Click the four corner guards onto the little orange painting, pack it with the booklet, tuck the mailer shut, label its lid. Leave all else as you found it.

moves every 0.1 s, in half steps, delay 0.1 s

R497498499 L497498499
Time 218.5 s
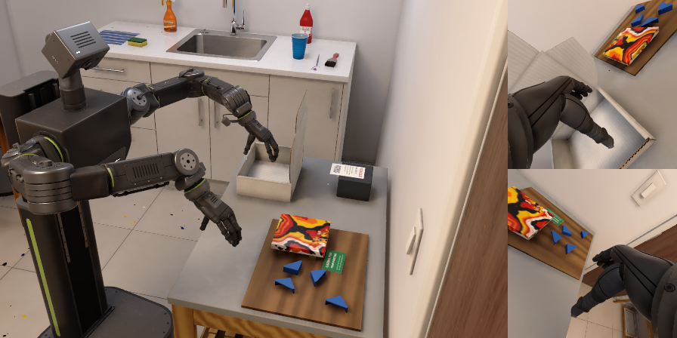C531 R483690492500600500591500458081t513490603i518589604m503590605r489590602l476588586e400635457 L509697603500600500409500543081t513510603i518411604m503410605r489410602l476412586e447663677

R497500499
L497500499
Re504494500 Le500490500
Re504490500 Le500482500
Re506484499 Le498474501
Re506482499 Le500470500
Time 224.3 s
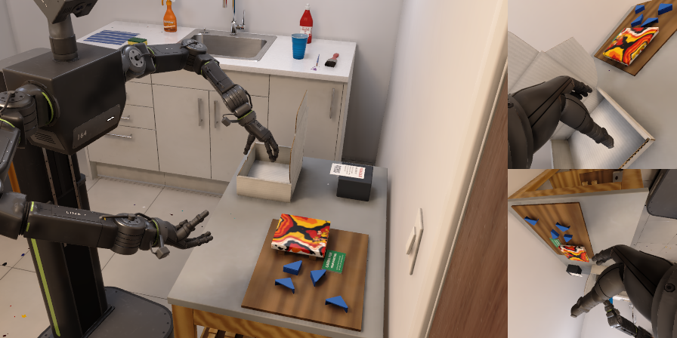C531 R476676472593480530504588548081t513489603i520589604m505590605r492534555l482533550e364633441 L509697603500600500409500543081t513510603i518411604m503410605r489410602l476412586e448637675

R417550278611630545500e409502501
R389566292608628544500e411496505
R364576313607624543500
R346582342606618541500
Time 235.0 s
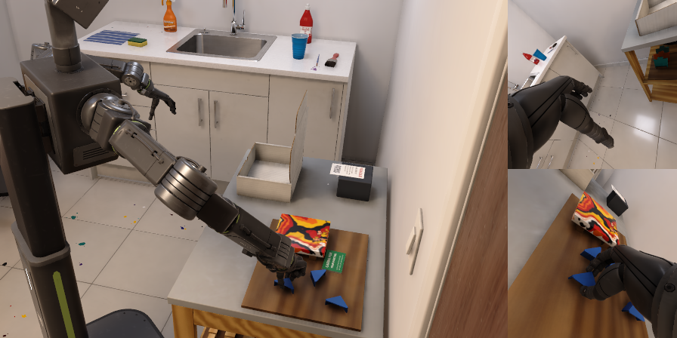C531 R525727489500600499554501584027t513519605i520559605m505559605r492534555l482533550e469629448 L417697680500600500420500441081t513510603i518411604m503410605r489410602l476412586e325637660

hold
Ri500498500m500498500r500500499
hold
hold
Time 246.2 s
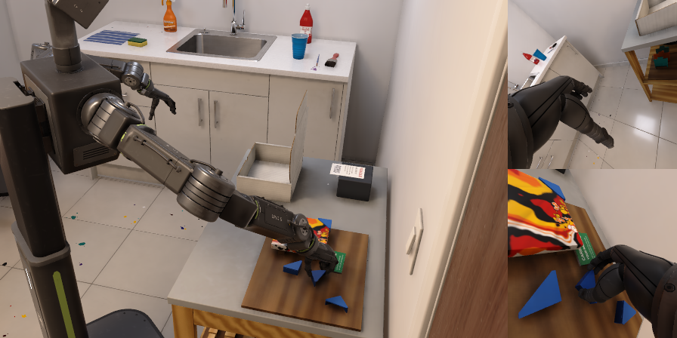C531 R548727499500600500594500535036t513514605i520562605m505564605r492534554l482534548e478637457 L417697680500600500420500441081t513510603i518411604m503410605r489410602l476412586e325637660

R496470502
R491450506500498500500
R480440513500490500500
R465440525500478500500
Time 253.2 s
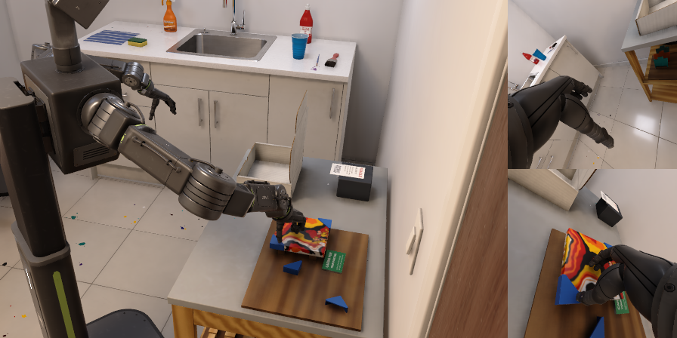C531 R529718525500600499568501574051t514509605i520572605m506573606r492534556l482533550e476634455 L418697680500600500420500441081t513510603i518411604m503410605r489410602l476412586e325637660

R526488394502466501500t499497500
R526496410503472499500
R520498437502478497500
R513498461
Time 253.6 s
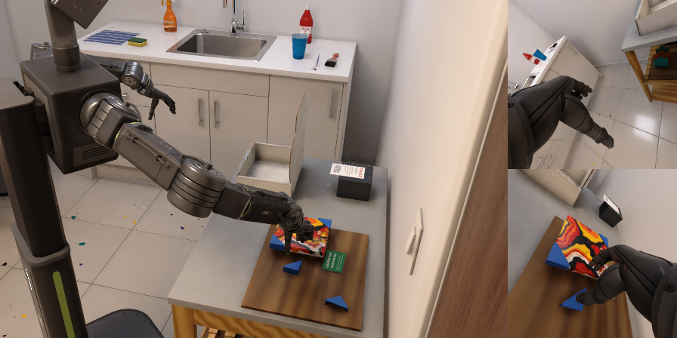C531 R533716509499600499555501584053t513507605i520572605m506572605r492534556l482533550e473631451 L417697680500600500420500441081t513510603i518411604m503410605r489410602l476412586e325637660

R506498480501492498500
hold
R498498496
hold
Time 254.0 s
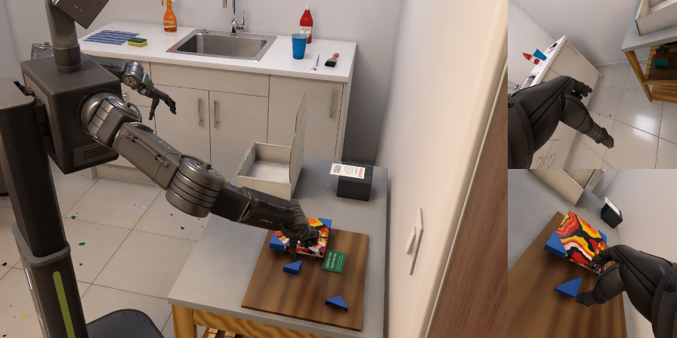C531 R534716506500600500551500586053t513506605i520572605m506572605r492534556l482533550e473630451 L417697680500600500420500441081t513510603i518411604m503410605r489410602l476412586e325637660

R498500499
hold
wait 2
R498508499
R497522498500502500500
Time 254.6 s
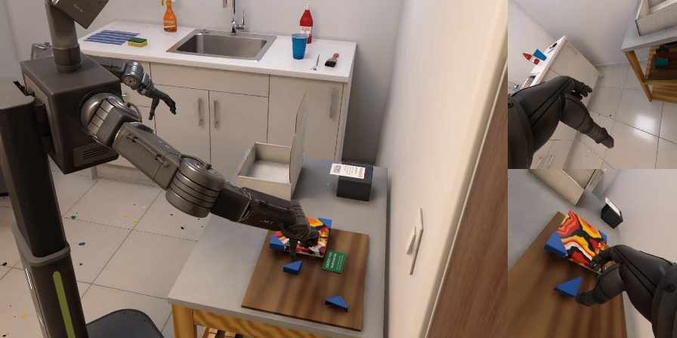C531 R535716506500600500551500586053t513506605i520572605m506572605r492534556l482533550e473631451 L417697680500600500420500441081t513510603i518411604m503410605r489410602l476412586e325637660

R497542498
R496556495500504500500
R498554496
R498544496498504499500
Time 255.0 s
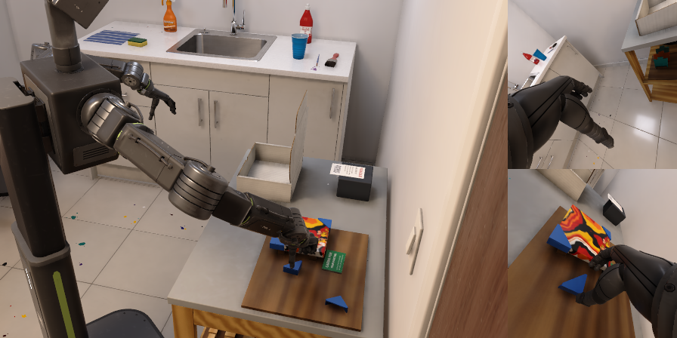C531 R534724505500600500552500585053t513506605i520572605m506572605r492534556l482533550e475634453 L417697680500600500420500441081t513510603i518411604m503410605r489410602l476412586e325637660

R497526498
hold
R497504498500500500500
Rt500501499i500497500m500497500
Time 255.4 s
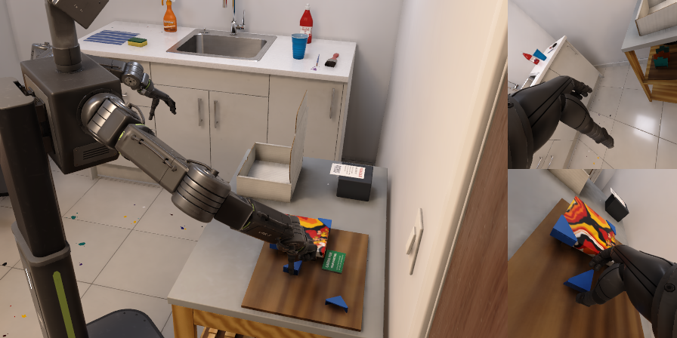C531 R534727505500600500553500585053t513506605i520572605m506572605r492534556l482533550e476636454 L418697680500600500420500441081t513510603i518411604m503410605r489410602l476412586e325637660

Rt500506499i500492500m500492500
Rt499511500i500488500m500488501
Rt499512500i500488500m500488500
Rt500502500i500499500m499500500
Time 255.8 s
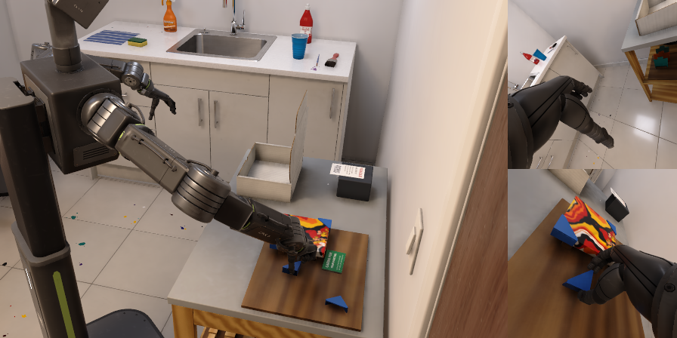C531 R534727505500600500553500585036t512514605i520563606m506562606r492534556l482533550e476636454 L417697680500600500420500441081t513510603i518411604m503410605r489410602l476412586e325637660

Rt501501500r500500499l500500499
Rm500504500r500500498
Rt500503500i499498500m500499500
Rl500501499
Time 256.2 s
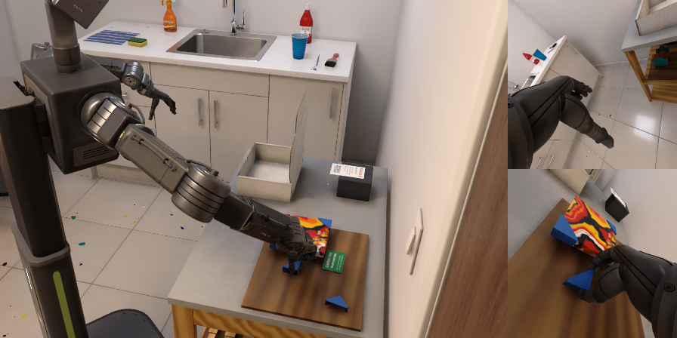C531 R534727505500600500553500585038t513514605i520565606m505565605r492534554l482533549e476636454 L417697680500600500420500441081t513510603i518411604m503410605r489410602l476412586e325637660

hold
Rr500501499
Rt500503500
hold
R497494501
R499486502
R503470502
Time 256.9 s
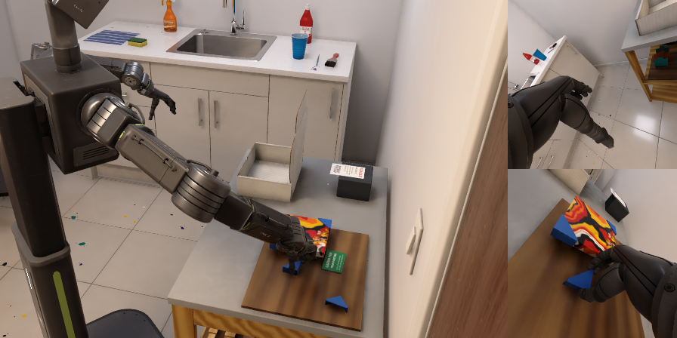C531 R534727505500600500553500585036t513515605i520564606m505563605r492534553l482534548e475635454 L417697680500600500420500441081t513510603i518411604m503410605r489410602l476412586e325637660

R508450505
R523440512500498500500
R545440526500494500500
R569454536500488500500
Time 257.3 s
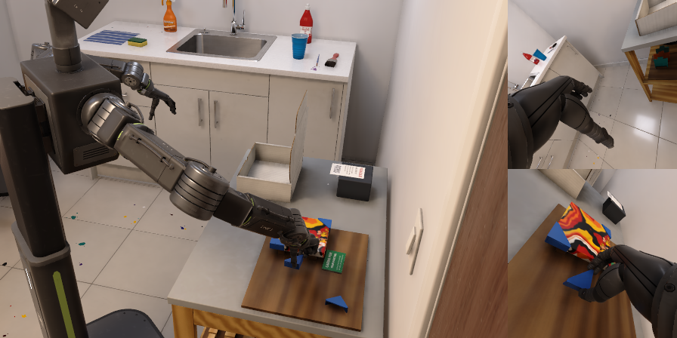C531 R536720507500600500552500585036t513515605i520564606m505563605r492534553l482534548e475633454 L417697680500600500420500441081t513510603i518411604m503410605r489410602l476412586e325637660

R588470548500484500500e550534564
R588484548500484500500
R572492540500488500500
R547496527501492498500
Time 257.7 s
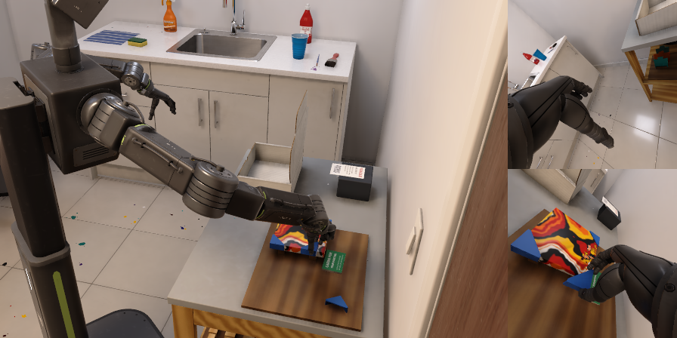C531 R550715514499600500545501589036t513515605i520564606m505563605r492534553l482534548e483639464 L418697680500600500420500441081t513510603i518411604m503410605r489410602l476412586e325637660

R525498513
R510498506499498497500
R503498502
hold
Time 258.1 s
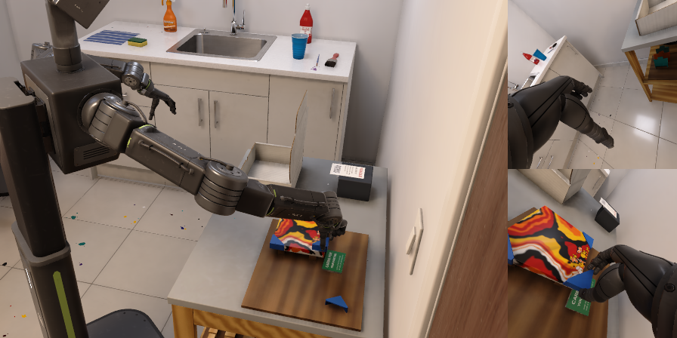C531 R554715516500600500543500590036t513515605i520564606m505563605r492534553l482534548e485641467 L417697680500600500420500441081t513510603i518411604m503410605r489410602l476412586e325637660

hold
hold
hold
R498502499
R499508497
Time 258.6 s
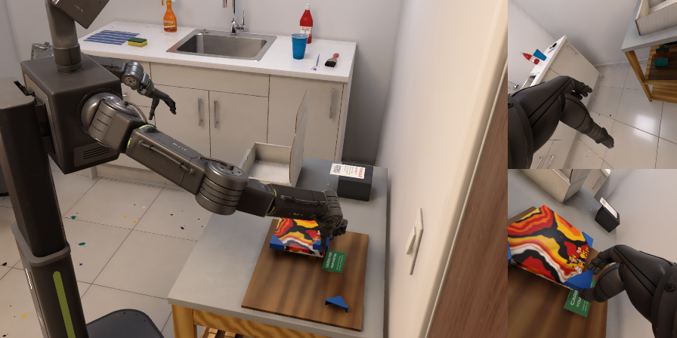C531 R555715516500600500543500590036t513515605i520564606m505563605r492534553l482534548e485641467 L417697680500600500420500441081t513510603i518411604m503410605r489410602l476412586e325637660

R498518499
R498524499
R496524502
R495520504
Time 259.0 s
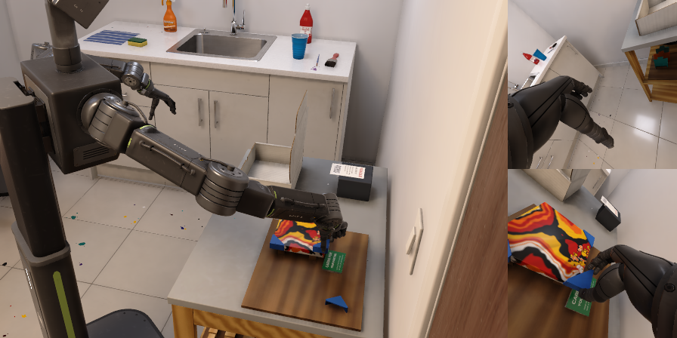C531 R555718516500600500543500590036t513515605i520564606m505563605r492534553l482534548e485643469 L417697680500600500420500441081t513510603i518411604m503410605r489410602l476412586e325637660

R494512506
R493506507
R493502507
R494500506t500502500
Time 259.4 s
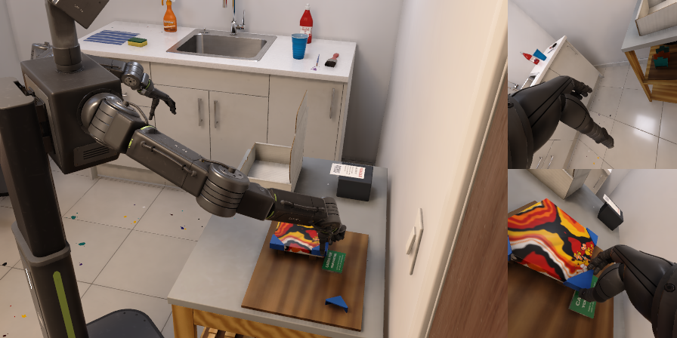C531 R554720517500600500543500590036t513515605i520564606m505563605r492534553l482534548e485643469 L417697680500600500420500441081t513510603i518411604m503410605r489410602l476412586e325637660

Rt500501500i500499500
Rt500499500i500501500m500501500
Rt500499500i500502500m500502500
Rt500498500i500503500m500503500
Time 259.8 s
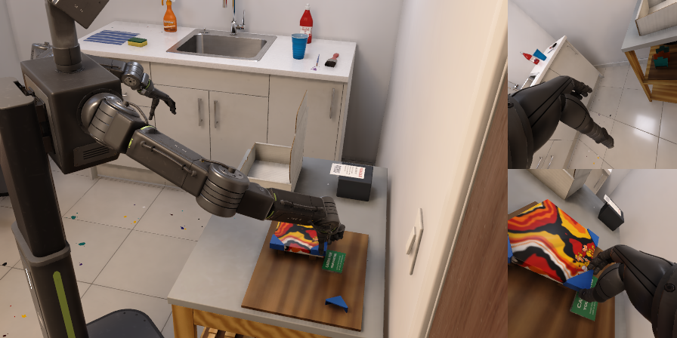C531 R554720518500600500543500590038t512514605i520564606m505564605r492534553l482534548e485643469 L417697680500600500420500441081t513510603i518411604m503410605r489410602l476412586e325637660

Rt500497500i500503500m500503500
Rt500495500i500505500m500505500
Rt500496500m500503500r500500501l500500501
Rt500498500i500502500r500500502
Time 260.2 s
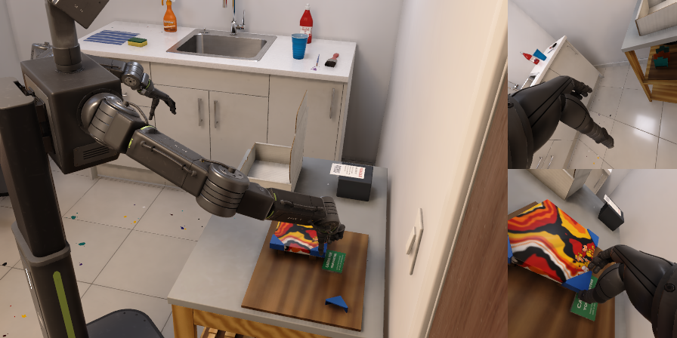C531 R554720518500600500543500590046t512510605i520569606m505568605r492534553l482534548e485643469 L417697680500600500420500441081t513510603i518411604m503410605r489410602l476412586e325637660

hold
hold
Rl501499501
Rr500499501
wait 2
R497494501t501497500i500503500m500504500
R494488501500496500500
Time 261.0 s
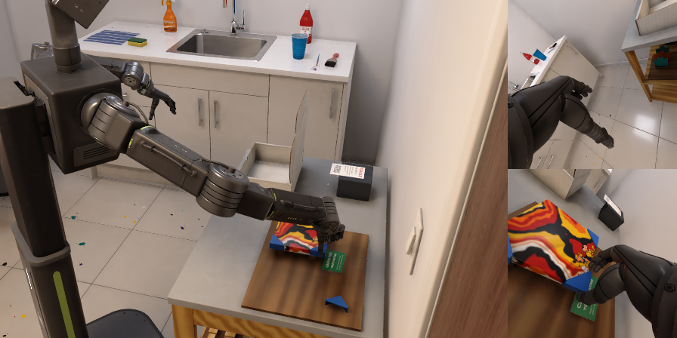C531 R554720518500600500543500590049t512508605i520570606m505570605r492533556l482533550e485643469 L417697680500600500420500441081t513510603i518411604m503410605r489410602l476412586e325637660

R491484506500480500500
R484482514500462500500
R477486521500440500500
R471492527500422500500
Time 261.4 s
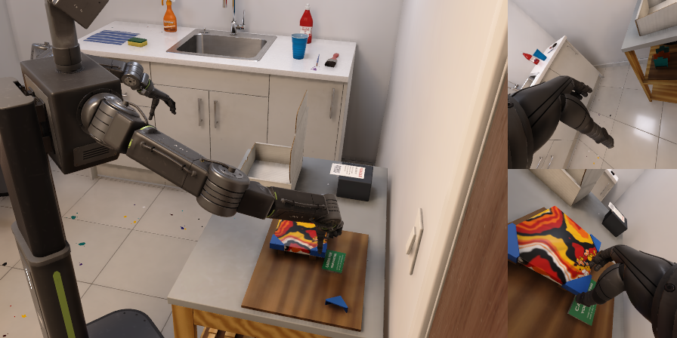C531 R552718519500600499527501596054t513506605i520573606m505573605r492533556l482533550e486644470 L417697680500600500420500441081t513510603i518411604m503410605r489410602l476412586e325637660

R469498530502416501500e525520563
R470502529502418501500
R476508523502434501500
R482512517500454500500
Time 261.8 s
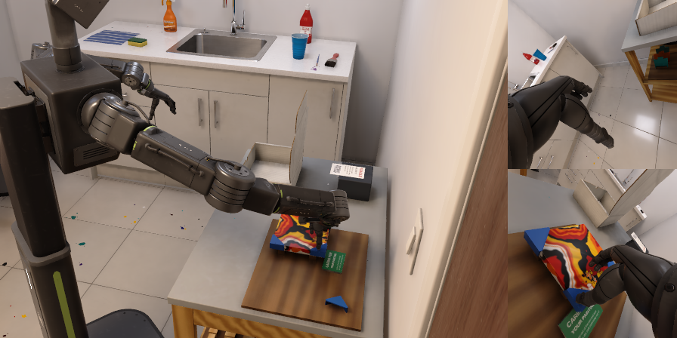C531 R548718524500600500483500599054t513506605i520573606m505573605r492533556l482533550e489647480 L418697680500600500420500441081t513510603i518411604m503410605r489410602l476412586e325637660

R487518509
R493522503
R496520500
R498522499
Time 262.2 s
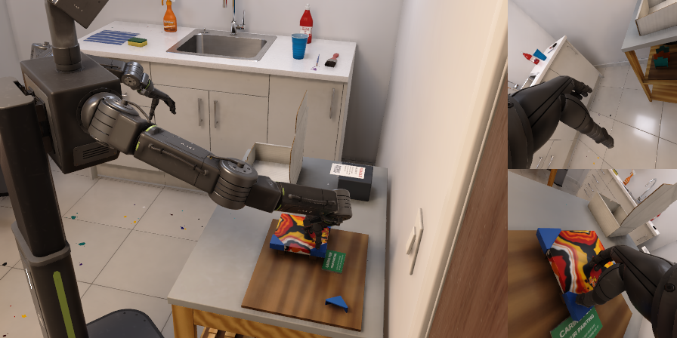C531 R546720525501600500473501596056t512504605i520573606m505573605r492533556l482533550e491649484 L417697680500600500420500441081t513510603i518411604m503410605r489410602l476412586e325637660

R499522497t500502500
Rt501503500
Rt500504500
Rt500505500
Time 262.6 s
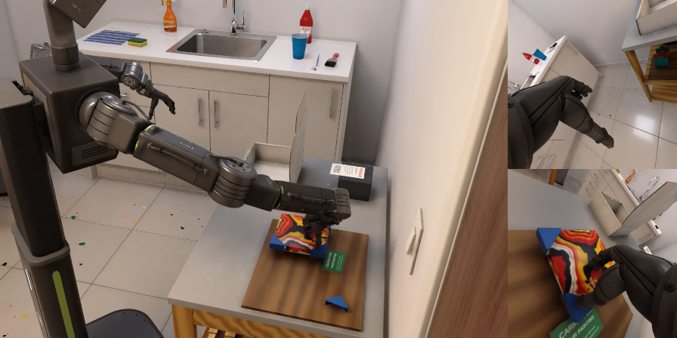C531 R546720526501600498473502596057t512503604i520573606m505573605r492533556l482533550e491649485 L417697680500600500420500441081t513510603i518411604m503410605r489410602l476412586e325637660

Ri500500499
Rt500506500
R500512493t500508501i500496500m500495500
R500500488i500495500
R503486476503502502500
R508470458503510502500t500504500i500499500m501500500r500500499
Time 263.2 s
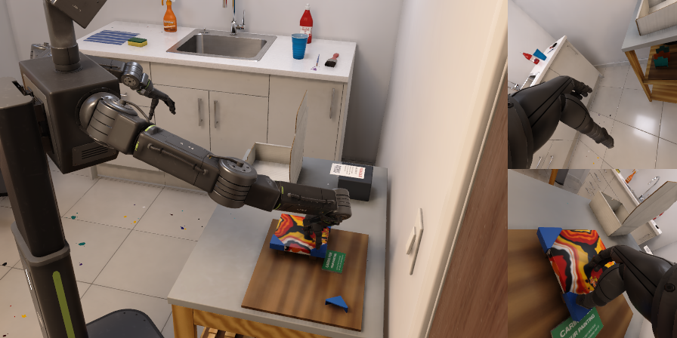C531 R547720525501600498473502596050t512507604i520569605m505569605r492533556l482533550e491648484 L417697680500600500420500441081t513510603i518411604m503410605r489410602l476412586e325637660

R512462432503522502500t500503500i500499500m501500500l500500499
R514466405503536499500t500502500m500499500r500501498
R518480384503546499500t500501500r500500501l500501500
R523490373501554498500r500500501l500500501
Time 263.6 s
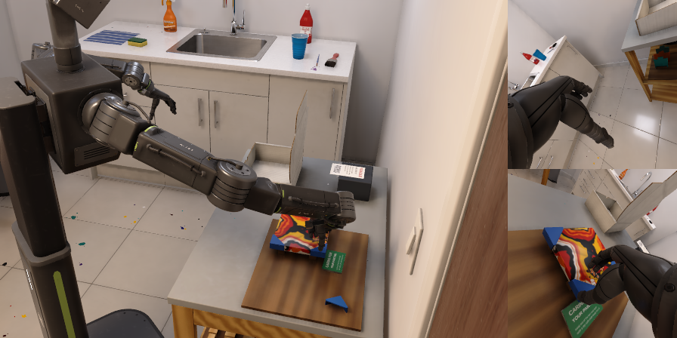C531 R549716514500600499485501599044t512511605i520568605m506569605r492534554l482533549e488645474 L417697680500600500420500441081t513510603i518411604m503410605r489410602l476412586e325637660

R527498366500558500500
R527502366500560500500e483488459
R527502366500560500500
R525502369500558500500
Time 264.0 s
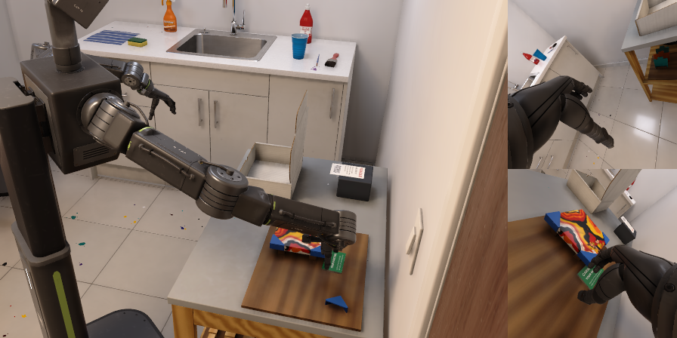C531 R553716493500600500517500599044t513511605i520568605m505568605r492534556l482533550e484643467 L418697680500600500420500441081t513510603i518411604m503410605r489410602l476412586e325637660

R521500388498550499500
R515500415498538499500
R509500444498524499500
R505500470
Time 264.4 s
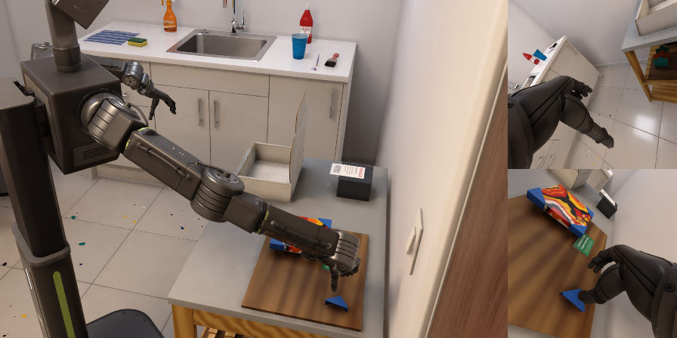C531 R557716476500600500542500591044t513511605i520568605m505568605r492534556l482533550e483644465 L417697679500600500420500441081t513510603i518411604m503410605r489410602l476412586e325637660

R502498485500506500500
hold
hold
R497498498
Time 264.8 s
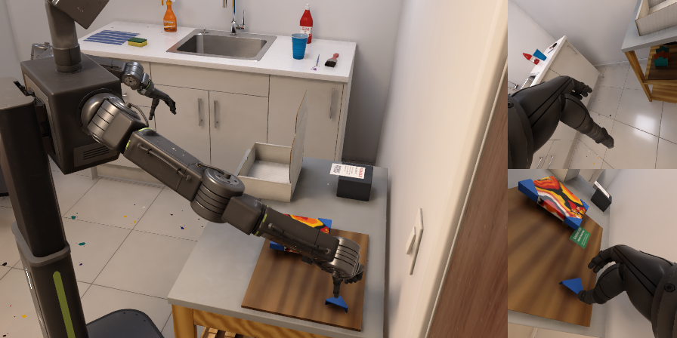C531 R558716473500600500546500589044t513511605i520568605m505568605r492534556l482533550e483644466 L418697680500600500420500441081t513510603i518411604m503410605r489410602l476412586e325637660

hold
hold
hold
R497500501
R497508501e498512499 L498508499e502510501
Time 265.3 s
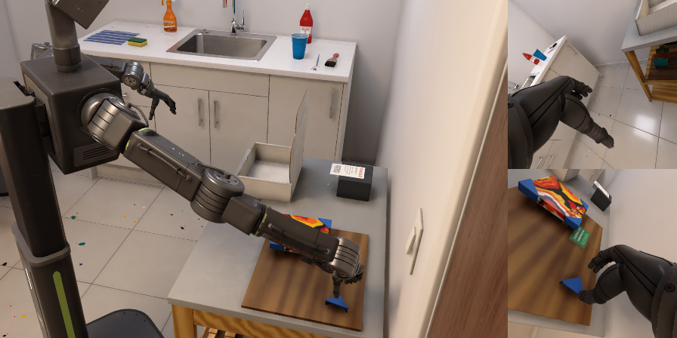C531 R557716473500600500546500589044t513511605i520568605m505568605r492534556l482533550e483644466 L418697680500600500420500441081t513510603i518411604m503410605r489410602l476412586e325637660

R497520501e498526499 L498522499e502524501
R497530501e498534499 L497532501e500534500
R500528500e501530503 L497530501e499532497
R498516499e501520503
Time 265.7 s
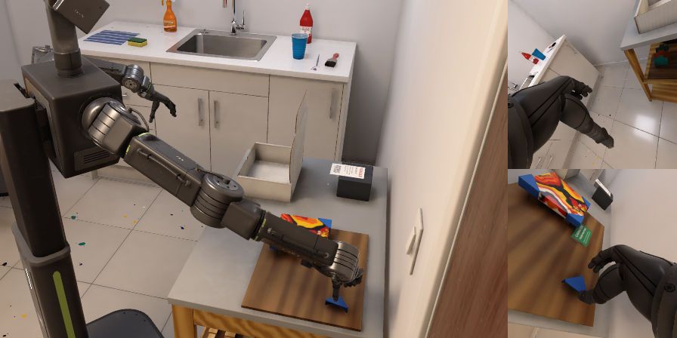C531 R557720473500600500546500589044t513511605i520568605m505568605r492534556l482533550e483649465 L418701680500600500420500441081t513510603i518411604m503410605r489410602l476412586e325641660

hold
hold
hold
hold
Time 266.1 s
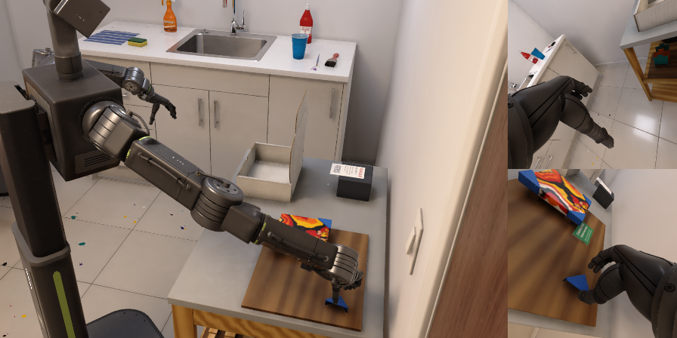C531 R557721473500600500546500589044t513511605i520568605m505568605r492534556l482533550e483650465 L417702680500600500420500441081t513510603i518411604m503410605r489410602l476412586e325642660

R499504502
R499512502
R499522502500502500500
R498530503
R498530503
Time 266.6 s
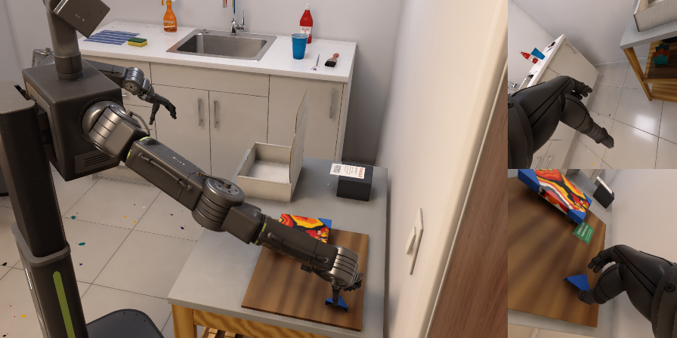C531 R558723473500600500546500589044t513511605i520568605m505568605r492534556l482533550e483652468 L417702680500600500420500441081t513510603i518411604m503410605r489410602l476412586e325642660

R496524502
R497514501
hold
hold
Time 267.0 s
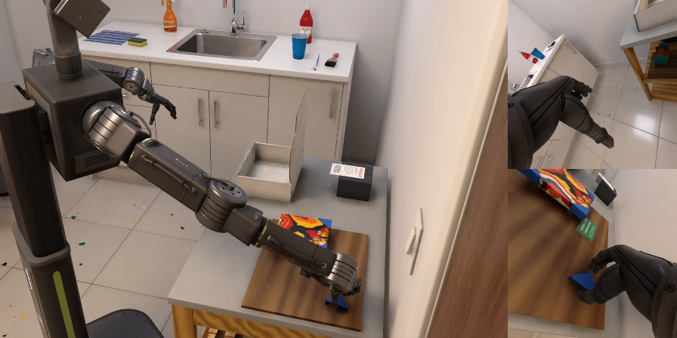C531 R558727474500600500546500589044t513511605i520568605m505568605r492534556l482533550e484655472 L418702680500600500420500441081t513510603i518411604m503410605r489410602l476412586e325642660

Rt500502500i500497500m500497500
Rt500508500i500492500m500492500
Rt500512500i500488500m500488500
Rt500511500i500489500m500489500
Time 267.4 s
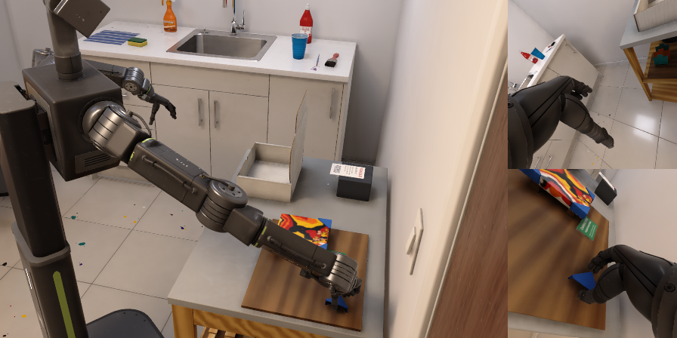C531 R558727473500600500547500589035t513515605i520563605m505563605r492534556l482533550e485655472 L417702680500600500420500441081t513510603i518411604m503410605r489410602l476412586e325642660

Rt500502500i500499500m500499500r500500499l500500499
Rt500500499i500501499m500501499
Rr500500498l500500498
Rt500504500i500497500m500497500
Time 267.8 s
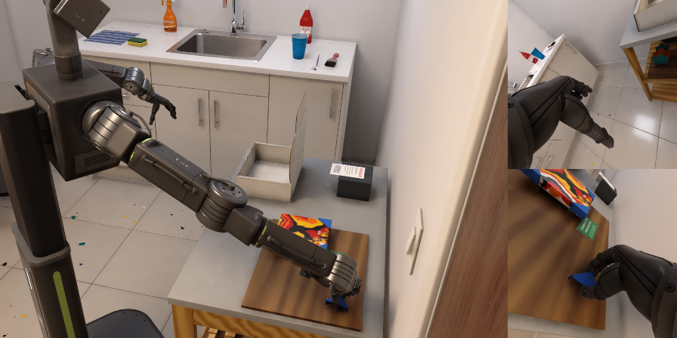C531 R558727474500600500547500589027t512519604i520559605m505559605r492534555l482533550e485655472 L417702680500600500420500441081t513510603i518411604m503410605r489410602l476412586e325642660

Rm500497500
Rt500503500
hold
hold
R498490499
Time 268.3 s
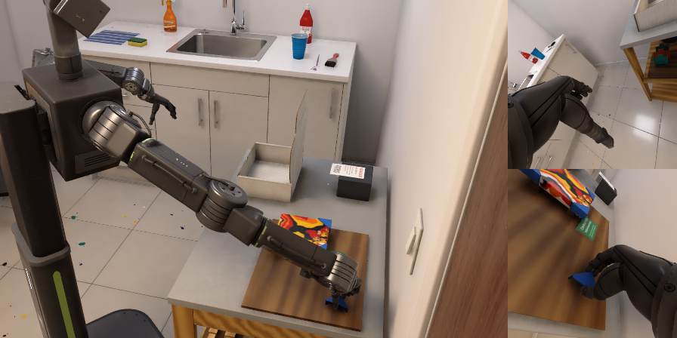C531 R558727474500600500547500589025t512520605i520557606m505558605r492534554l482533548e485655472 L417702680500600500420500441081t513510603i518411604m503410605r489410602l476412586e325642660

R497478501
R496458507
R490442515501498498500
R481438538501492498500
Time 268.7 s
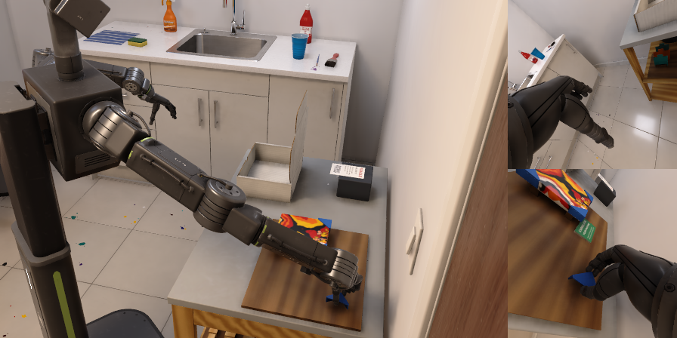C531 R558722474500600500546501589025t512520605i520557606m505558605r492534554l482533548e482650465 L418702680500600500420500441081t513510603i518411604m503410605r489410602l476412586e325642660

R471444565501482498500
R463460593500472500500
R457478615500464500500
R452490626502458501500
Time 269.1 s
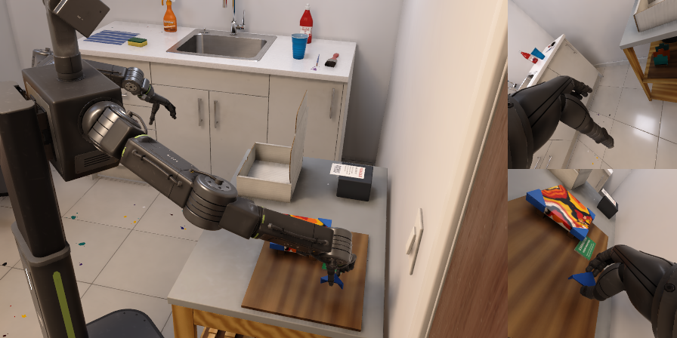C531 R553715487500600499535501594025t512520605i520557606m505558605r492534554l482533548e479643459 L417702680500600500420500441081t513510603i518411604m503410605r489410602l476412586e325642660

R450496629502454501500
R449496631502452501500
R450496634503452499500
R450498634503452499500
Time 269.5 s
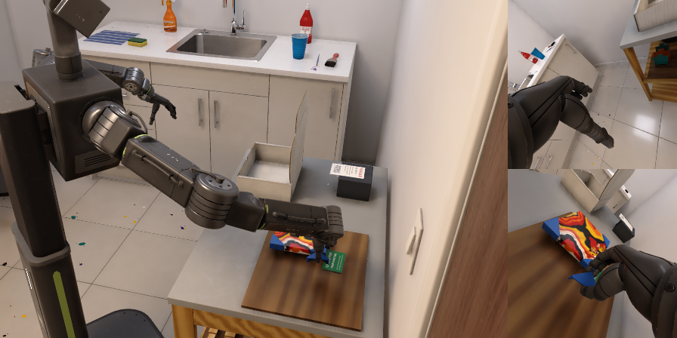C531 R545715508500600499510501599025t512520605i520557606m505558605r492534554l482533548e481645461 L418702680500600500420500441081t513510603i518411604m503410605r489410602l476412586e325642660

R449498631500454500500e528518546
R449498631500454500500e531516552
R449498631500454500500
R449498631500452500500
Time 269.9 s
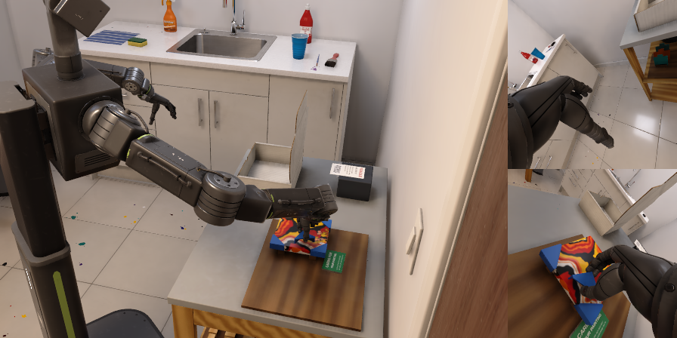C531 R538715529500600499485501599025t512520605i520557606m505558605r492534554l482533548e485647468 L417702680500600500420500441081t513510603i518411604m503410605r489410602l476412586e325642660

R451498632502452501500
R453498628502454501500
R454498620502458501500
R461498596500466500500
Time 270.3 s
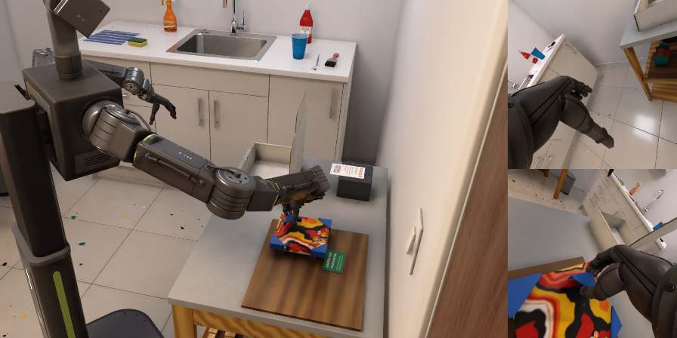C531 R530715550500600500460500592025t512520605i520557606m505558605r492534554l482533548e490652481 L417702680500600500420500441081t513510603i518411604m503410605r489410602l476412586e325642660

R472498567500476500500
R483498539501486498500
R490498520
R495498508
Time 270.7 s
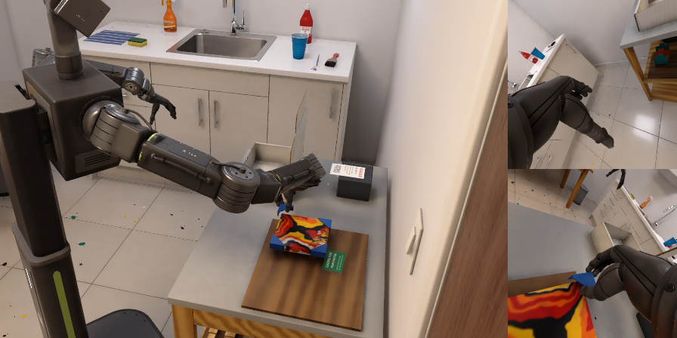C531 R527715559500600500450500587025t512520605i520557606m505558605r492534554l482533548e492654487 L417702680500600500420500441081t513510603i518411604m503410605r489410602l476412586e325642660

R498500503500498500500t501503500
hold
hold
R498498499
